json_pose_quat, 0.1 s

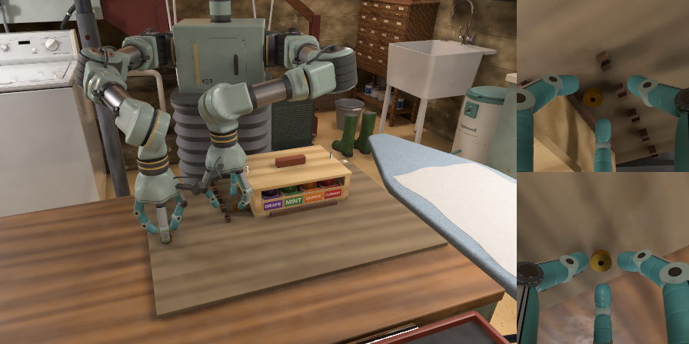R 625 -68 52, 0 0 -100, 77 -64 0, 34, tips 0 -25 147, 22 12 147, -22 13 146. L 509 64 59, -1 4 -100, 38 -92 -4, 55, tips 0 36 147, 30 -18 147, -30 -18 147. Base. Camera 1283 168 549, -88 -4 -47, -4 100 -1
{"right": {"position": [0.625, -0.068, 0.052], "rotation": [0.001, -0.905, -0.425, 0.002], "gripper": 0.034, "thumb": [0.000, -0.025, 0.147], "index": [0.022, 0.012, 0.147], "middle": [-0.022, 0.013, 0.146]}, "left": {"position": [0.509, 0.064, 0.059], "rotation": [0.019, -0.981, -0.195, 0.003], "gripper": 0.055, "thumb": [0.000, 0.036, 0.147], "index": [0.030, -0.018, 0.147], "middle": [-0.030, -0.018, 0.147]}, "base": [0.000, 0.000, 0.000]}

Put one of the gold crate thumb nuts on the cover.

{"right": {"rotation": [0.000, -0.906, -0.424, 0.001], "index": [0.022, 0.013, 0.147], "middle": [-0.022, 0.013, 0.147]}, "left": {"position": [0.506, 0.067, 0.052], "rotation": [0.018, -0.980, -0.197, 0.001], "gripper": 0.056, "index": [0.031, -0.018, 0.147], "middle": [-0.031, -0.018, 0.147]}}
